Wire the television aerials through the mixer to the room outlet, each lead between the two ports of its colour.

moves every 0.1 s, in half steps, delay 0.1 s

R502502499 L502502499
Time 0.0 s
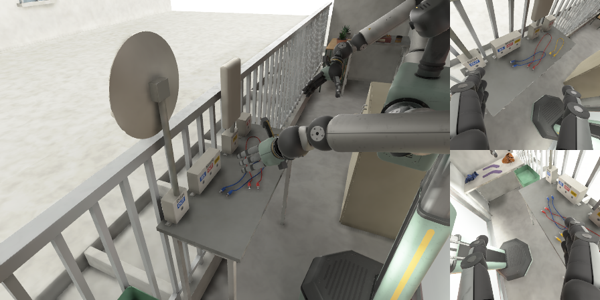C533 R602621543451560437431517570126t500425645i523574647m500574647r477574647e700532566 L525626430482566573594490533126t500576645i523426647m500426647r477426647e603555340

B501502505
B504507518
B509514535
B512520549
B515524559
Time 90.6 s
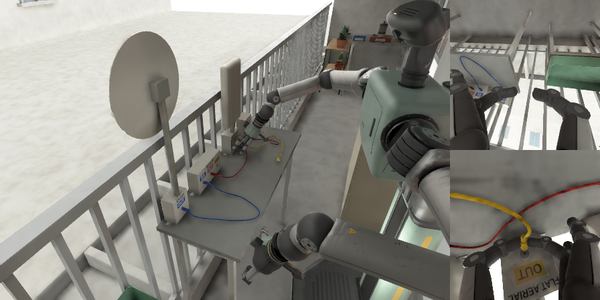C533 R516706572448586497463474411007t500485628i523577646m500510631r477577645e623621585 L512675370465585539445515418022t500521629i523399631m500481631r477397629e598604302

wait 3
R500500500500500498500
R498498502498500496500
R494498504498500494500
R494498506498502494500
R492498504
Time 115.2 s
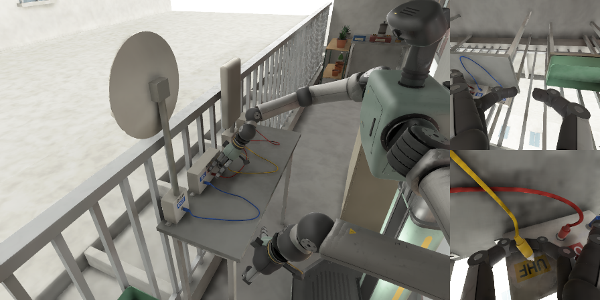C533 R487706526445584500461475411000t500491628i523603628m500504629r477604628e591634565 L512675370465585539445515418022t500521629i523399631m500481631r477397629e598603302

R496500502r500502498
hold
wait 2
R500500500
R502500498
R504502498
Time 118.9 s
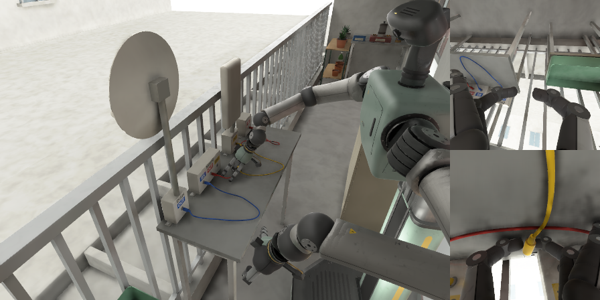C533 R504715537453587517457494410003t500488628i523604628m500510630r477600632e597636569 L512675370465585539445515418022t500521629i523399631m500481631r477397629e598603302

Rt500486501i500499501
Rt500488500r500502498
Rt500492501r500505496
hold
Ri500499500
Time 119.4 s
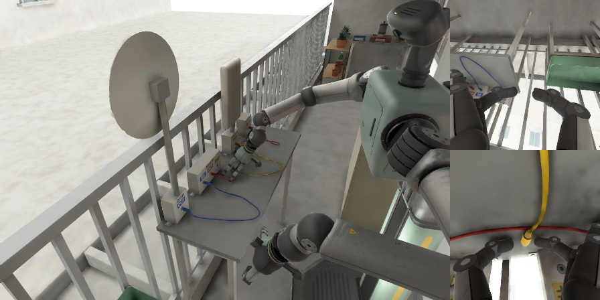C533 R504715536453587517457494410032t500472628i523604628m500522631r477597634e597636569 L512675370465585539445515418022t500521629i523399631m500481631r477397629e598603302

Rt500499502
Rt500501502r500502498
R502504502t500502502
R502504502t500503501i500499500
Rt500503501r500502498
Rt500504501i500500499
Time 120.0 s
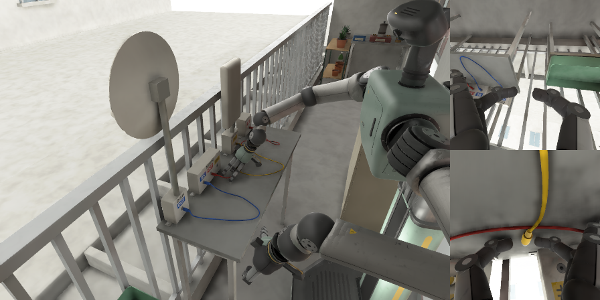C533 R504715536453587517457494410032t500472629i523602630m500522631r477601631e597636569 L512675370465585539445515418022t500521629i523399631m500481631r477397629e598603302

Rr500503497
Rt500503500
Ri500501498
Rt500502499i500501498
Ri500501497
Ri500502496
Ri500503495
Rt500499500i500504495
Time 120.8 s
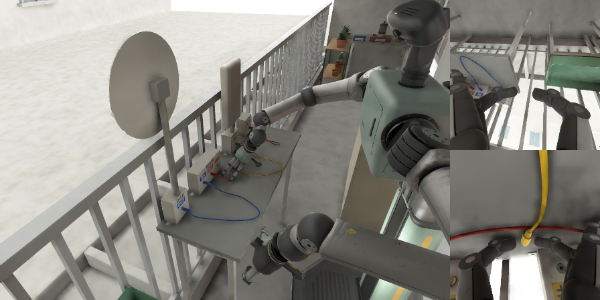C533 R504715536453587517457494410027t500477629i523602629m500522631r477601631e597636569 L512675370465585539445515418022t500521629i523399631m500481631r477397629e598603302

R504504500502502500500i500505494
R504504498502506502500i500505493
R506502496502510502500i500506492
R508502496502512502500i500505493
R506502496502512502500i500505493
R506502494502510502500i500502498
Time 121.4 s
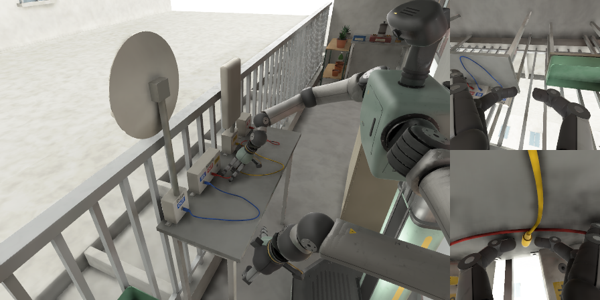C533 R505715536453586521451494413028t500477629i523605627m500522631r477601631e597637568 L512675370465585539445515418022t500521629i523399631m500481631r477397629e598603302

R506502494502510502500t500499500i500500501
R508504496502512500500i500499501
R508508496
R508514496500504500500t500499501i500497503
Ri500496504
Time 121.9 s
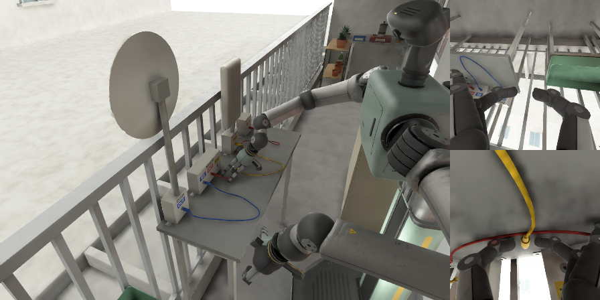C533 R506715535455585526444495418028t500476628i523605626m500522631r477601631e595639566 L512675370465585539445515418022t500521629i523399631m500481631r477397629e598603302

R506514498500502500500i500495504
Ri500495504
Ri500495504
Rt500499502
Rt500500502i500496504m500498500r500502498
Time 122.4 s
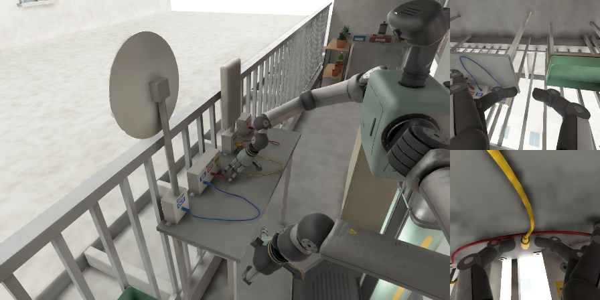C533 R506715534454585526443495418028t500476628i523605627m500522631r477601631e595639566 L512675370465585539445515418022t500521629i523399631m500481631r477397629e598603302

Rt500504501i500498503m500495500
hold
Rt500504501m500495500
Rm500495500
Rt500503501i500498502m500495500
Rt500503501m500495500
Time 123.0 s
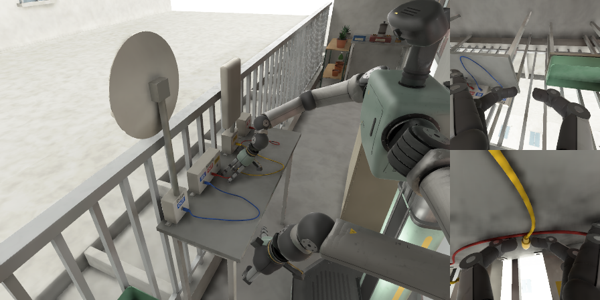C533 R506715535455585526442494418019t500479628i523605627m500516631r477600632e595639566 L512675370465585539445515418022t500521629i523399631m500481631r477397629e598603302

Rt500503501m500495500
Rt500504501m500495500
Rm500495500
Rt500499501m500499500
Rt500508497i500496504m500486491r500501499
